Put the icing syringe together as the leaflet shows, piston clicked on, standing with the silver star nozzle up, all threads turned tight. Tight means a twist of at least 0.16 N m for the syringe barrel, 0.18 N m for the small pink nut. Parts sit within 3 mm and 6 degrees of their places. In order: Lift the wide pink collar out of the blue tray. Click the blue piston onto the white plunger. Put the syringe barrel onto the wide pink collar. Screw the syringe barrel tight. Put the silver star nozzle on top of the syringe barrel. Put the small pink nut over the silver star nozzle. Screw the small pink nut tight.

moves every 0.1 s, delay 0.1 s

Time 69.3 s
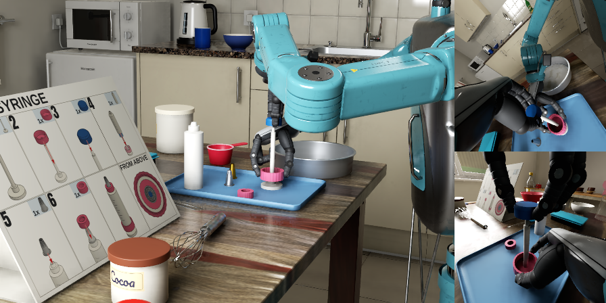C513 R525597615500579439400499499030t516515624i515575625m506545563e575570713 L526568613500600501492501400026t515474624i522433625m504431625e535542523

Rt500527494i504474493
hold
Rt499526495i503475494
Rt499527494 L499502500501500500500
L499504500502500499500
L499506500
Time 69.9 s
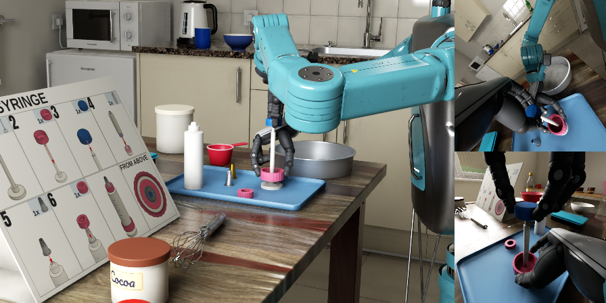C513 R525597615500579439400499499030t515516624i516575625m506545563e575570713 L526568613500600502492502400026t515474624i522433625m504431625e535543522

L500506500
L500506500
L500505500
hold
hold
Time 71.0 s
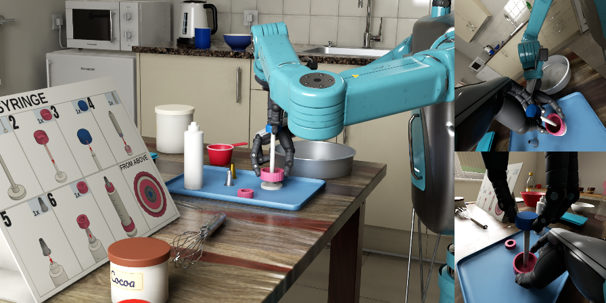C513 R525597615500579439400499499030t515516624i515575625m506545563e575570713 L526572614500600503492503400026t515474624i522433625m504432624e536545522

L500514499t503476492i499515495m501508497
Lt502475491
Lt502475492
Lt502474491m500507499
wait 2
L499506499
L499502499
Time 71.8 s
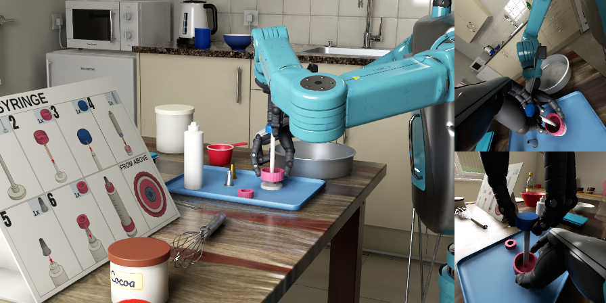C513 R525597615500579439400499499029t515516624i515575625m506545563e575570713 L526573614500600504492504400025t516473623i521434624m504432624e536546521

L499500500
L499497500
hold
Lt501477493i499513496m500507498
L500498500t502476492i499514496
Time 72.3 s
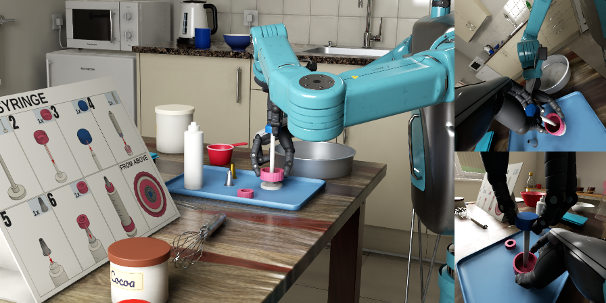C513 R525597615500579439400499499029t515516624i515575625m506545563e575570713 L526572614501600503492503400025t516473624i521433624m504431625e536545522

Rt501526494 Lt502475491i499515495m501508497
hold
L500500500
hold
hold
hold
L500500500
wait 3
L500499500t501482495i499511497m500506498
L500498500t500495499i500503500m500502500
Lt500501500i500499500m500499500
Lt500501500i500499500m500499500
Lt500501500i500498500m500498500
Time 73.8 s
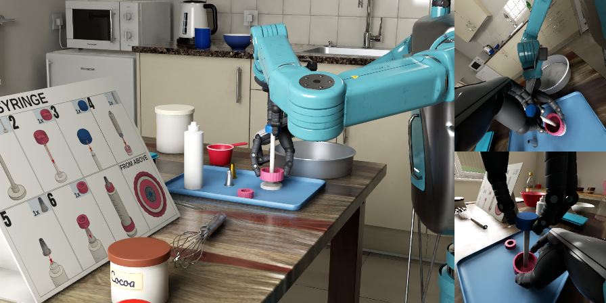C513 R525597615500579439400499499029t515516624i515575625m506545563e575570713 L526572614501600503492503400029t516475624i521432625m504430625e536545522

Lt500502500i500498500m500498500
Lt500507500i500494500m500494500
Lt500508500i500493500m500494500
hold
Lt499503500
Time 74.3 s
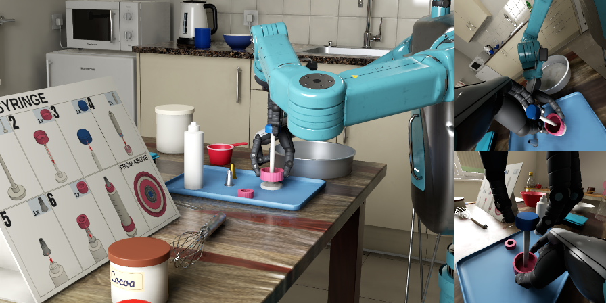C513 R525597615500579439400499499029t515516624i515575625m506545563e575570713 L526572614500600503492503400040t516481624i521426625m504424625e536545522

L498495500500499501500t499504500i500496500m500497500
L496485499501499501500m500497500
L488481497504494506500
L476486495509485513500
L470493493514475516500
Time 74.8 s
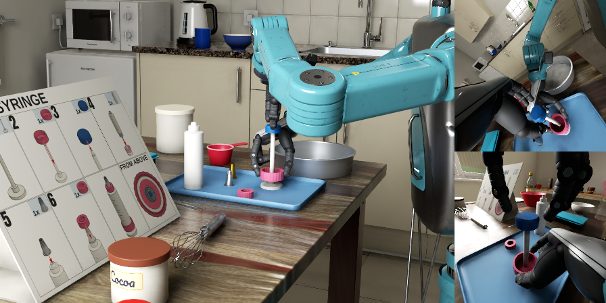C513 R525597615500579439400499499029t515516624i515575625m506545563e575570713 L524567613497600505495505400051t515486624i521421625m504420625e536543521

L470496493516469515500
L470496494516465510500
L469496495514462504500
L467496494513461498500
L466496495513461496500
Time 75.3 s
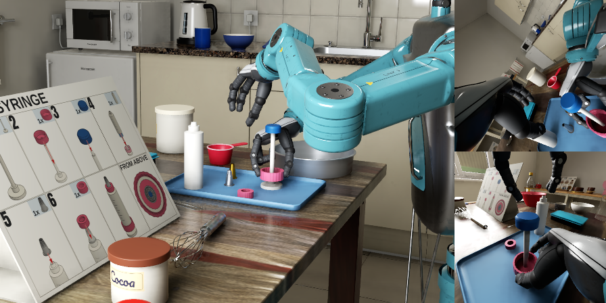C513 R525597615500579439400499499029t515516624i515575625m506545563e575570713 L507564611470593519545531416051t515486624i521420625m504420625e541548512

L464496495512462494500
L462496495510465493500
L464496495507474495500
L470496496503485497500
L480498497501493498500
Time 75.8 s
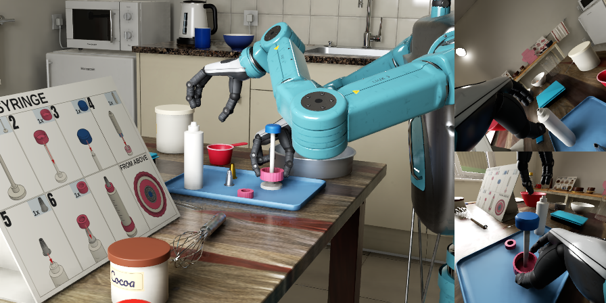C513 R525597615500579439400499499029t515516624i515575625m506545563e575570713 L487561608468593517587536466051t515486624i521420625m504420625e536552524

hold
hold
L500500500
hold
hold
L496510505496500494500e495494508
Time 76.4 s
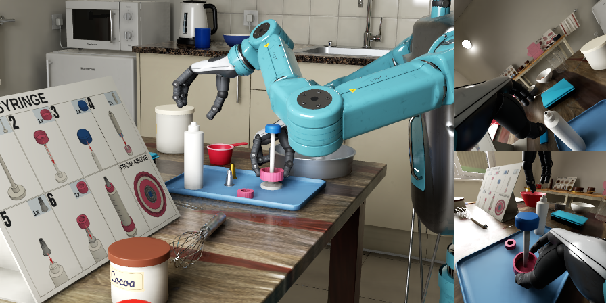C513 R525597615500579439400499499029t515516624i515575625m506545563e575570713 L484561607468593516589535470051t515486624i521420625m504420625e536552525

L493519510493500486500
L492526513490500479500
L493528512488500477500
L496526508492500484500
L498521504497500493500
